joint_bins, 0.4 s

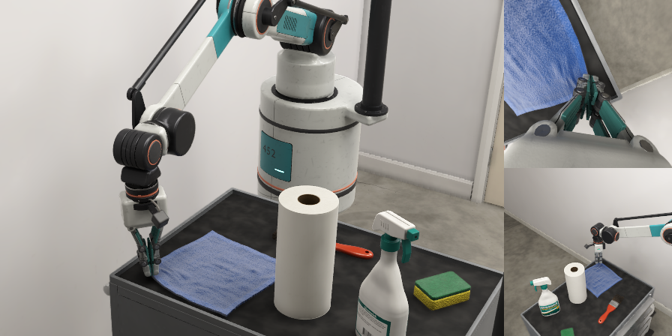R joints -22 69 112 2 92 -41, 806 330 998, -5 3 -100, 89 -44 -5, 2. Torso joints 246. Camera 1628 1509 1927, -61 -66 -45, -74 67 2

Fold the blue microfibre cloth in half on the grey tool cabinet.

130 135 123 129 131 128 0 128
